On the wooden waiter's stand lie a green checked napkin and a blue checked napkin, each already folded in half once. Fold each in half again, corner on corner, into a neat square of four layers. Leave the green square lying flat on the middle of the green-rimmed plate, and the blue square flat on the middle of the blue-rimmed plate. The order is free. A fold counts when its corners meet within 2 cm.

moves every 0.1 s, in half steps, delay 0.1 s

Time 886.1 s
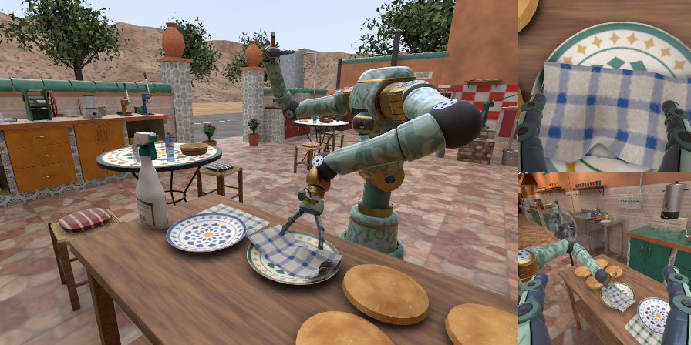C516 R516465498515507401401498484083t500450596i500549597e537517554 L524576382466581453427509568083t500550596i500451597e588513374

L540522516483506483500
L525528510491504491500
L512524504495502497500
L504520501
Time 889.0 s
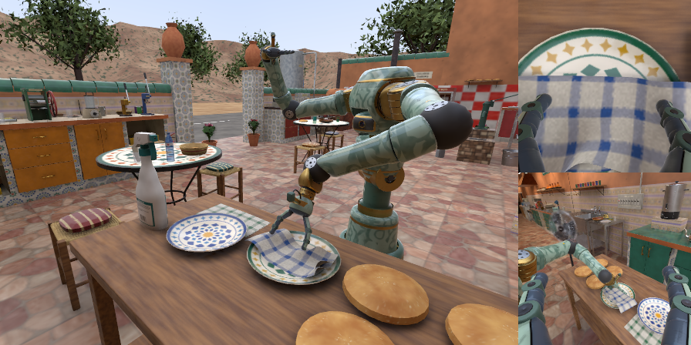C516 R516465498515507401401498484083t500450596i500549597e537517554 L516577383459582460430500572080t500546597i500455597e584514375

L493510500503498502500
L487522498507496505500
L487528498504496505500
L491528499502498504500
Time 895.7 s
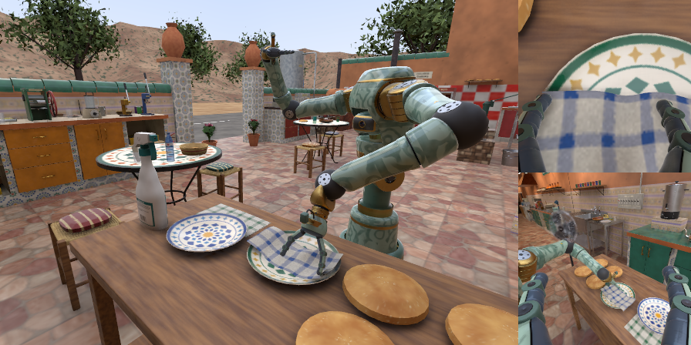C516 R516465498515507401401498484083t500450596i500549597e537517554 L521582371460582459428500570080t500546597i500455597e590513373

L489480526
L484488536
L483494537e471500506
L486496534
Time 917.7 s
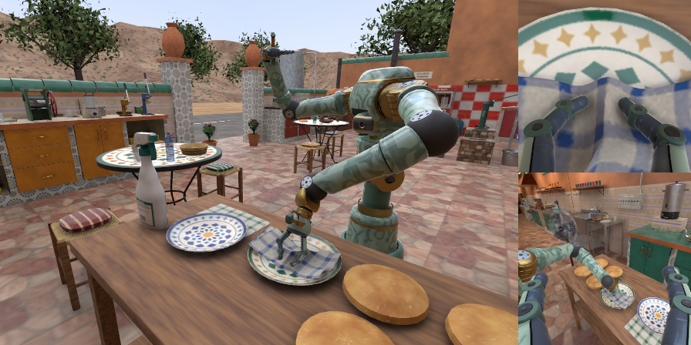C516 R516465498515507401401498484083t500450596i500549597e537517554 L515588380461582458426500567020t500515597i500484597e581518377

Lt500494500i500505500
Lt500494500i500505500
Lt500494500i500506500
Lt500493499i500506499
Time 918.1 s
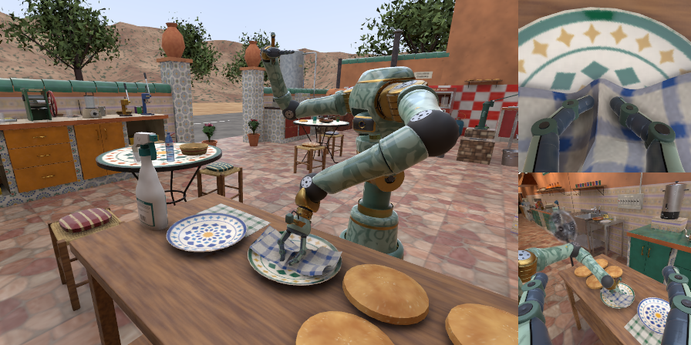C516 R516465498515507401401498484083t500450596i500549597e537517554 L515588380461582458426500567010t500509597i500488597e581518377

Lt500493499i500507499
Lt500493499i500507499
Lt500493499i500507499
Li500508499
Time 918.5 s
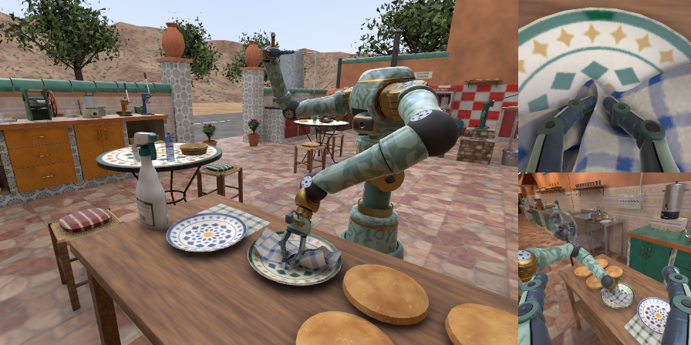C516 R516465498515507401401498484083t500450596i500549597e537517554 L515588380461582458426500567002t500504597i500491598e581518377

Lt500497499i500509499
Lt500493497i500510496
Lt500487493i500517491
Lt500482490i500523486
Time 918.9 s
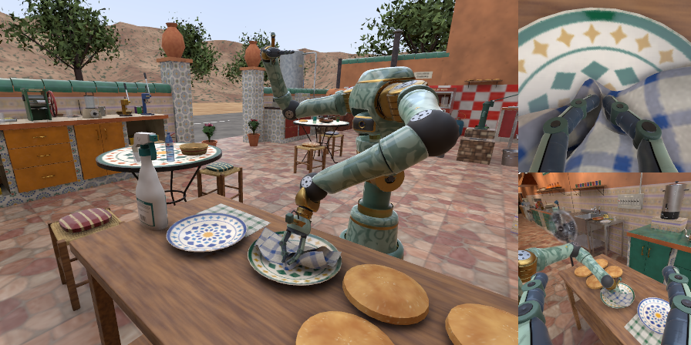C516 R516465498515507401401498484083t500450596i500549597e537517554 L515587380461582458426500567001t500504598i500492599e581518377

Lt500482490i500524486
hold
hold
hold
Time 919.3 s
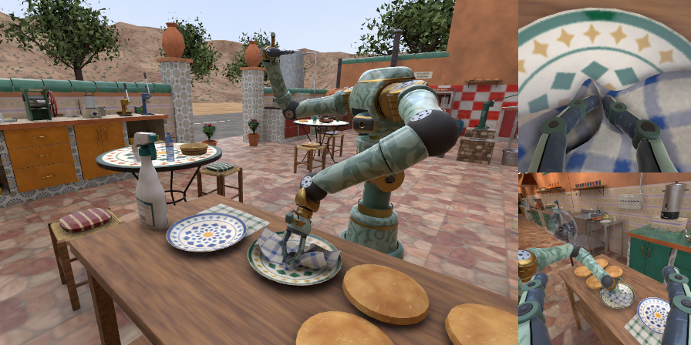C516 R516465498515507401401498484083t500450596i500549597e537517554 L515587380461582458426500567000t500502598i500491599e581518377

L503492502495500504500
L505484503490500507500
L507482507489500509500
L509480509489500512500
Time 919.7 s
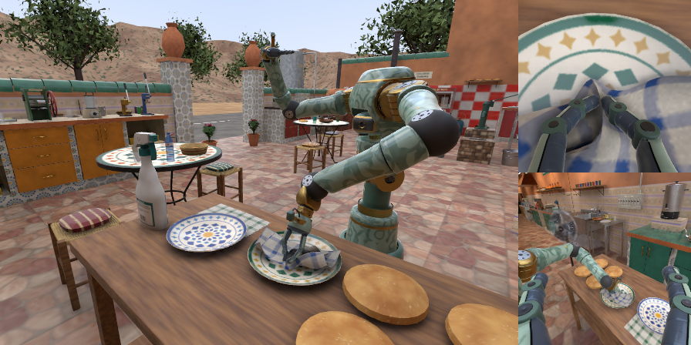C516 R516465498515507401401498484083t500450596i500549597e537517554 L515586380459579455426500567000t500502598i500491599e581518376

L509480509489500512500
L509482509489500509500
L509482509489500509500
L509484509491500509500
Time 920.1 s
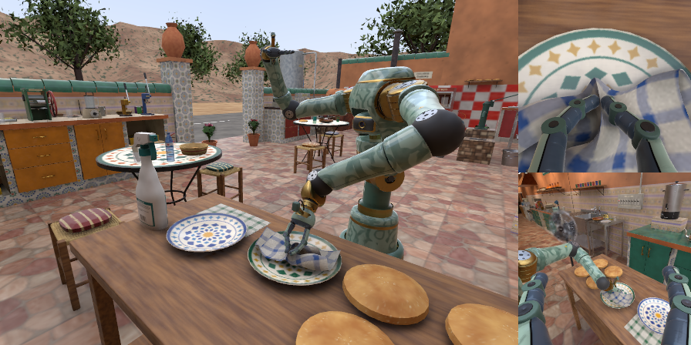C516 R516465498515507401401498484083t500450596i500549597e537517554 L517582381454572449426500567000t500502598i500491599e583517376

L505490506
L503496502499500502500
L502498501
hold
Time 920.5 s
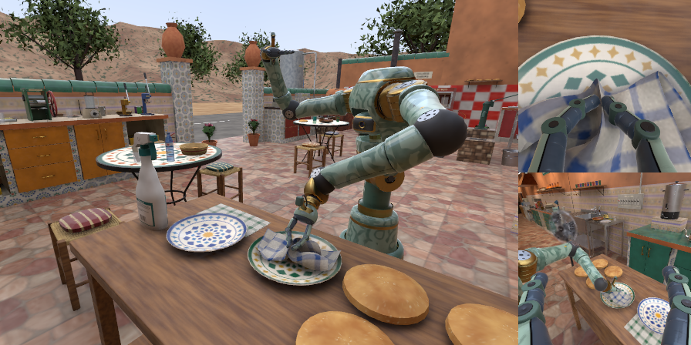C516 R516465498515507401401498484083t500450596i500549597e537517554 L517580382451568446426500567000t500502598i500491599e583517376

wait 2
L500508500506500495500t500484490i500523487
L498520496514500488500t500484491i500523488
L496522495515500486500t500491494i500517491
L498522496514500488500t500503497i500504496
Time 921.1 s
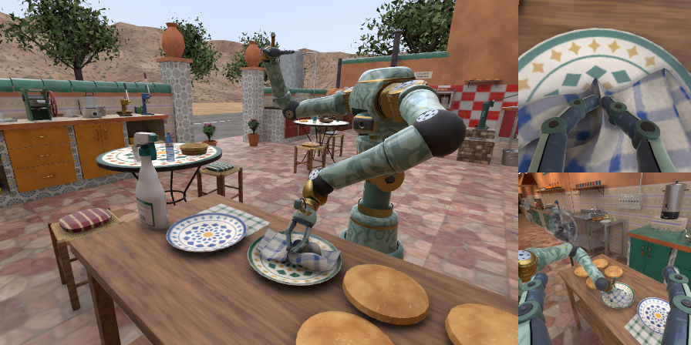C516 R516465498515507401401498484083t500450596i500549597e537517554 L517583382454573449426500567000t500502598i500491599e583517376

L498520496513500489500t500511498i500496498
L498516496510500490500t500512499i500493499
L500510497506500495500t500510500i500492500
L500506500t500504500i500496500
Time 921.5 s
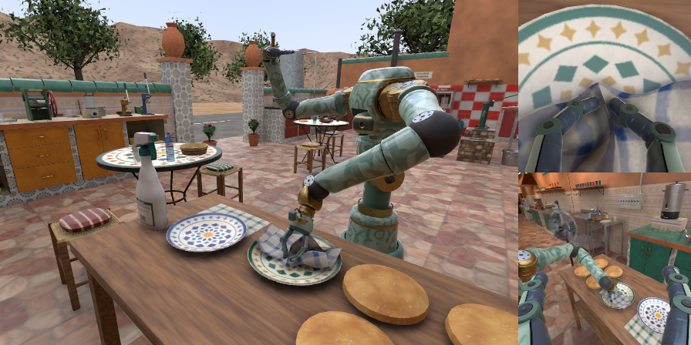C516 R516465498515507401401498484083t500450596i500549597e537517554 L516587381461581456426500567010t500511596i500490596e581518377

L502506501
L502506501t500506500i500494500
L504504501501500498500t500520500i500480500
Lt500536498i500463498
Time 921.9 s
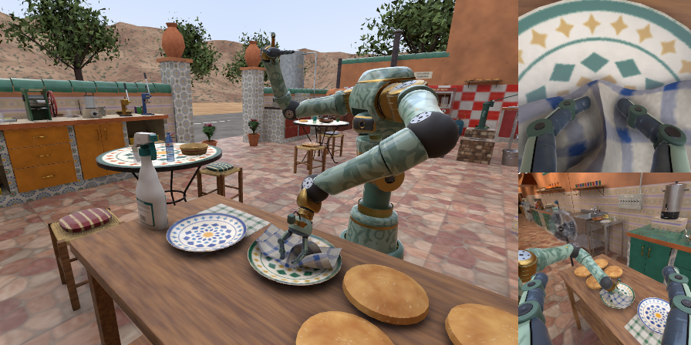C516 R516465498515507401401498484083t500450596i500549597e537517554 L516589381461582457426500567018t500515596i500486596e581519377

Lt500542495i500454494
Lt500531493i500457489
Lt500511497i500471488
Lt500505498i500481488
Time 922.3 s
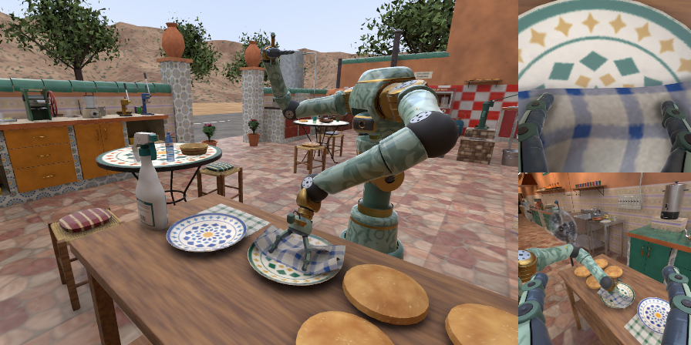C516 R516465498515507401401498484083t500450596i500549597e537517554 L516588381462582458426500567083t500552595i500451597e581518377

Lt500501500i500493495
Lt500497502i500510506
Lt500495503i500515509
Lt500493503i500514508
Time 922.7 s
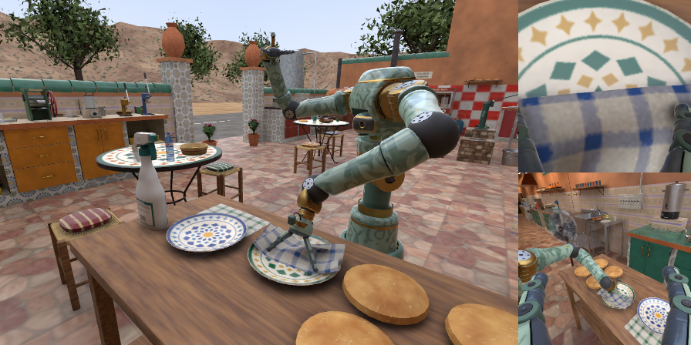C516 R516465498515507401401498484083t500450596i500549597e537517554 L516589381461582458426499567083t500558592i500436589e581518377

Lt500492504
Lt500491504
Lt500491504i500504501
Lt500491504i500504501
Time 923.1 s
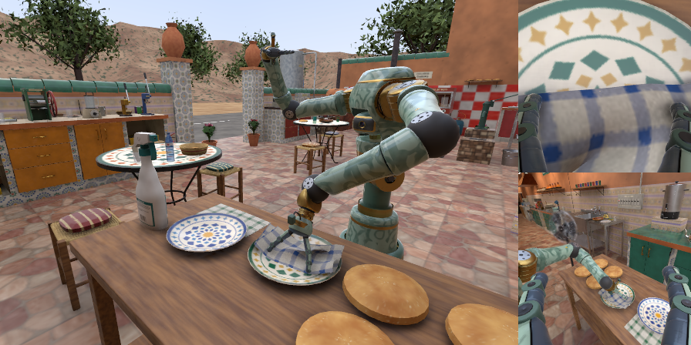C516 R516465498515507401401498484083t500450596i500549597e537517554 L516589381461582458426499567083t500555594i500448596e581518377

Lt500491503i500504501
Lt500492503i500503501
Lt500492503
hold
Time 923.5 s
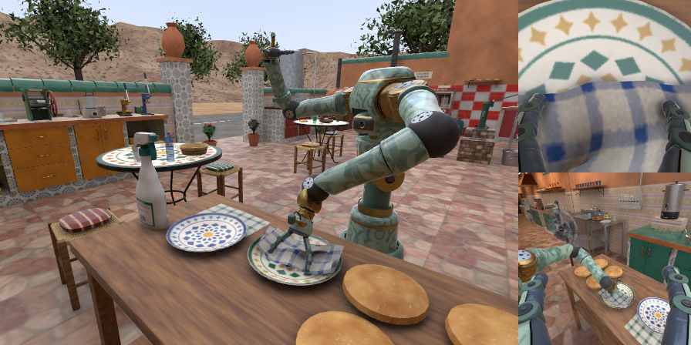C516 R516465498515507401401498484083t500450596i500549597e537517554 L516589381461582458426499567083t500549596i500451596e581518377

hold
L501504498498500499500i500502501
Lt500496502
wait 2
L503504500i500502501
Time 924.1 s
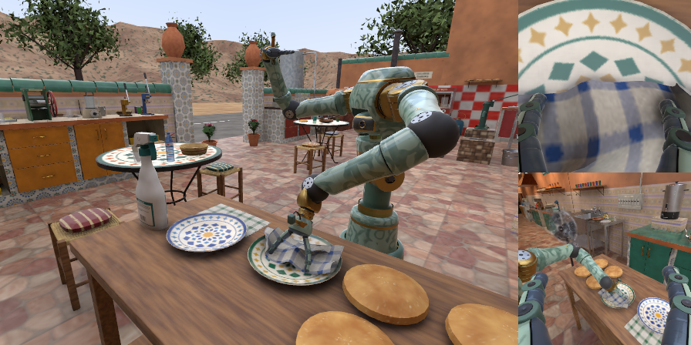C516 R516465498515507401401498484083t500450596i500549597e537517554 L516589381461582458426499567083t500548597i500451597e581518377

Lt500497501
hold
Lt500498501i500501501
hold
L503504500498500499500
Lt500499500
hold
L503496500
L503488500
L504476501t500500501
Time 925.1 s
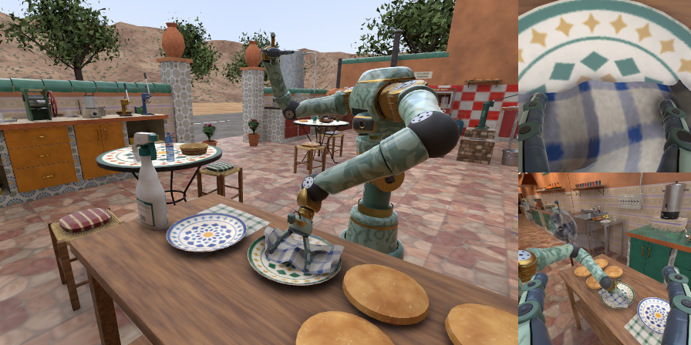C516 R516465498515507401401498484083t500450596i500549597e537517554 L516588381461582458426500567083t500548597i500451597e581518377

L508468506t500502499i500499499
L513464512
L516462516t500501499
L516464516
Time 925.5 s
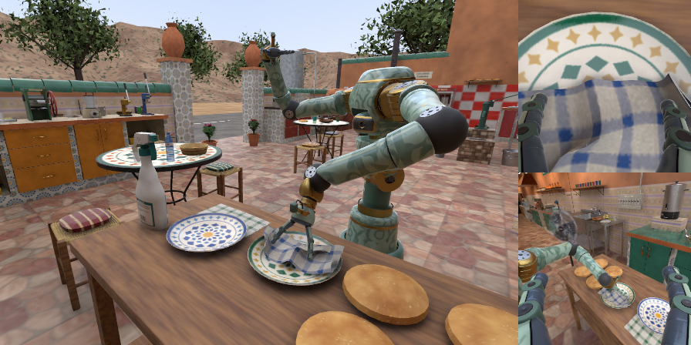C516 R516465498515507401401498484083t500450596i500549597e537517554 L518581383461582458426500567083t500549597i500451597e583516375

L514472515
L510484510
hold
hold
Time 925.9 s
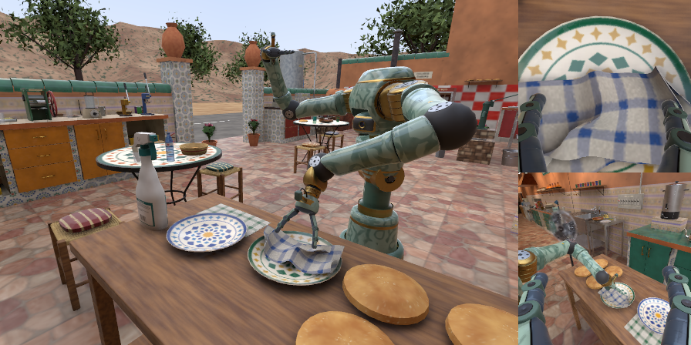C516 R516465498515507401401498484083t500450596i500549597e537517554 L520577385461582458426500567083t500550596i500451597e586514374

hold
L501502496495496494500
L499508487488494486500
L497512483483492483500
L496514485484490481500
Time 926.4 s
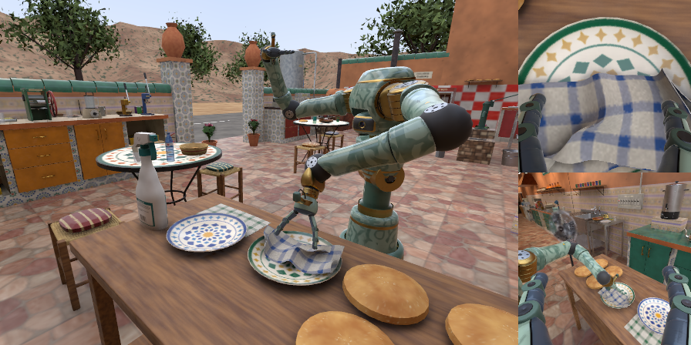C516 R516465498515507401401498484083t500450596i500549597e537517554 L520578383467582453425507565083t500550596i500451597e584515375

L496518492487488483500e454510519
L493518500488488486500
L485510507493490493500
L480502510498492499500
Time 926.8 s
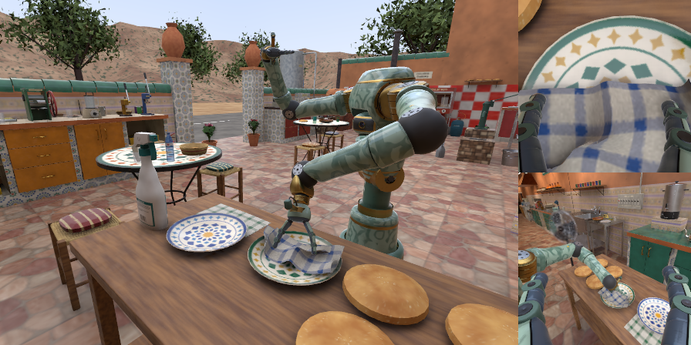C516 R516465498515507401401498484083t500450596i500549597e537517554 L518582381481580442421523557083t500550596i500451597e575517379

L477498511500494500500
L476498510500494500500
L476498510500494500500
L480494508502496501500
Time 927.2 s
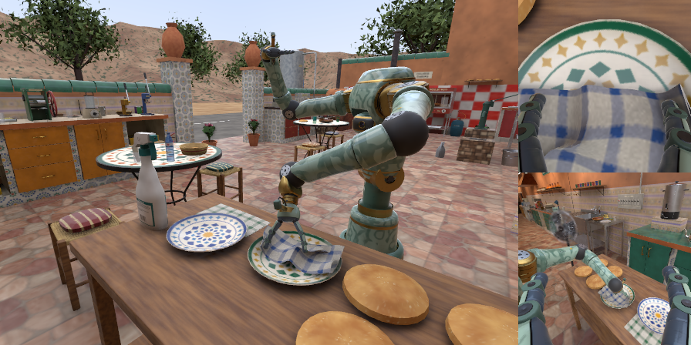C516 R516465498515507401401498484083t500450596i500549597e537517554 L513582383485579441419524553083t500550596i500451597e569519382

L495482504504498508500
L511472498508498516500
L527474490512500521500
L536484484515500523500
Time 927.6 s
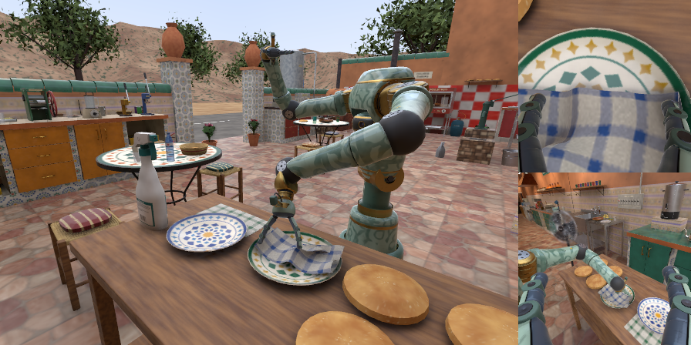C516 R516465498515507401401498484083t500450596i500549597e537517554 L511579384482580443416518551083t500550596i500451597e570518381

L534492487513500519500
L526496491508500513500
L515498496
L506498499500500503500
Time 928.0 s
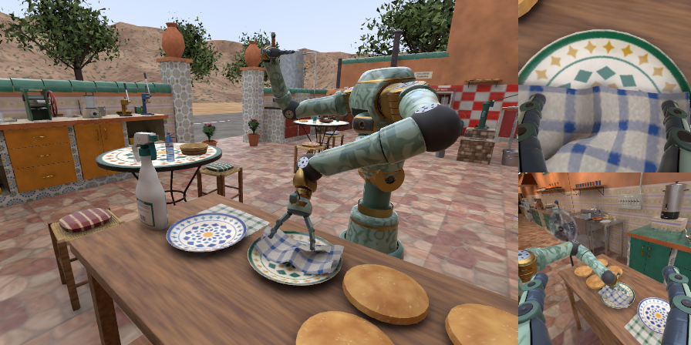C516 R516465498515507401401498484083t500450596i500549597e537517554 L518577381471582451415501552083t500550596i500451597e581515376

hold
hold
L516498509495500489500
L527498517491502481500
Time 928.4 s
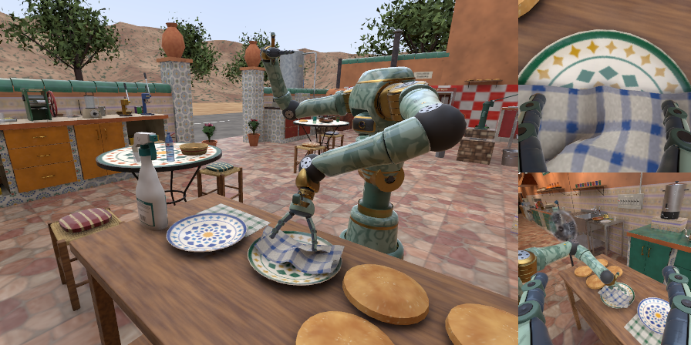C516 R516465498515507401401498484083t500450596i500549597e537517554 L518577381470582451415500552083t500550596i500451597e582515376

L535496523487504476500
L541496525485502472500
L543500526485502470500
L540504524485502472500
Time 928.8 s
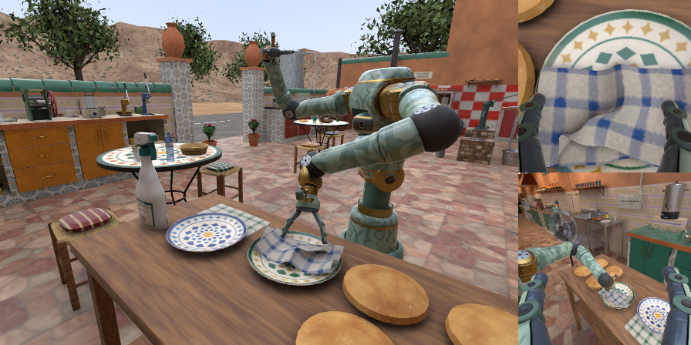C516 R516465498515507401401498484083t500450596i500549597e537517554 L525577385483581444417519553083t500550596i500451597e580515376

L528514515488502479500
L515526510492500487500
L507526505497500493500
L503520502
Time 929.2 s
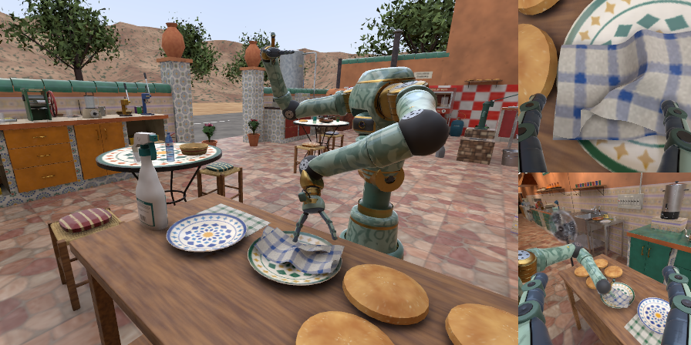C516 R516465498515507401401498484083t500450596i500549597e537517554 L531580388495578437423537551083t500550596i500451597e576518378

L503514500
L502510501
L500504503
L498502503
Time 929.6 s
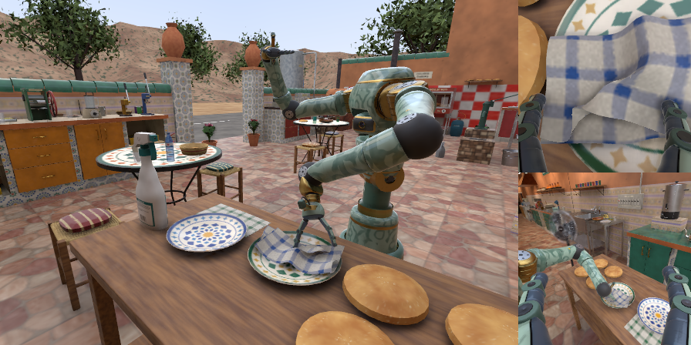C516 R516465498515507401401498484083t500450596i500549597e537517554 L532584388496578438423537552083t500549597i500451597e575520379

L494502505
L491502509t500502499
L490502510t500504498
L489502509t500505498
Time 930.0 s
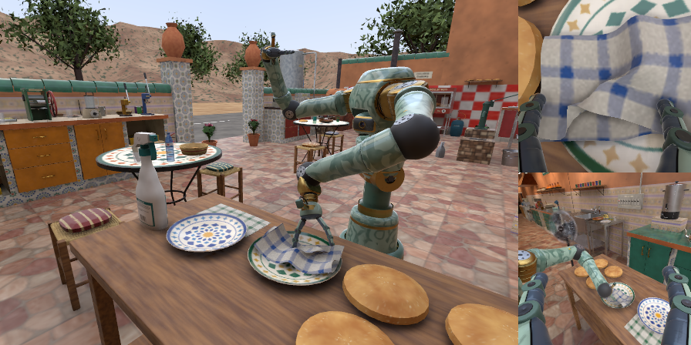C516 R516465498515507401401498484083t500450596i500549597e537517554 L530584389496578438423537552083t500546598i500451597e574520380

L490500507t500506498
L494500505t500507497
L498498503t500507497
L500492503500500500500
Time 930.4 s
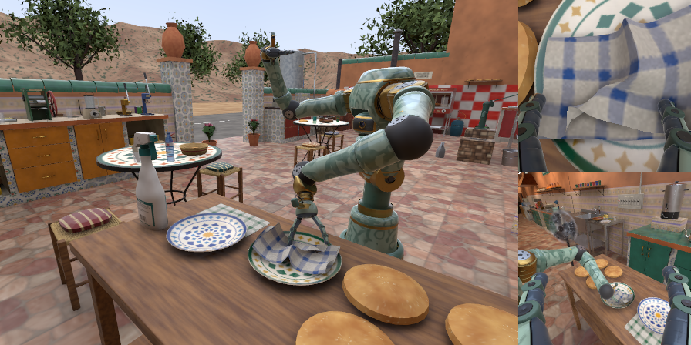C516 R516465498515507401401498484083t500450596i500549597e537517554 L528584391496578438423537552083t500547597i500451597e572521381

L497478498504500508500t500505498
L493468490508500516500t500501500
L485476480513498524500t500497501
L477488471515498528500t500496502
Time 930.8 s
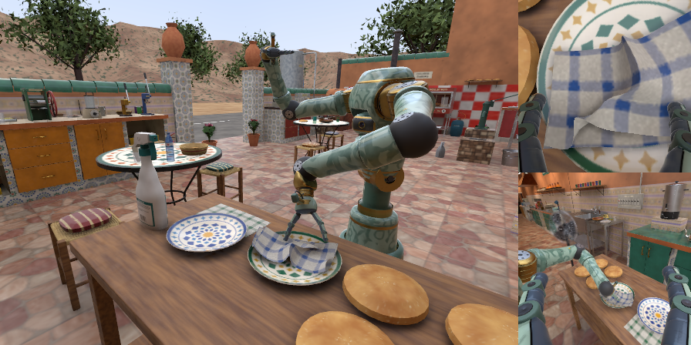C516 R516465498515507401401498484083t500450596i500549597e537517554 L527580390491580440421531553083t500554594i500451597e574519379

L473494466515498528500
L473496466513498527500
L477498474511498523500
L486498482508498516500
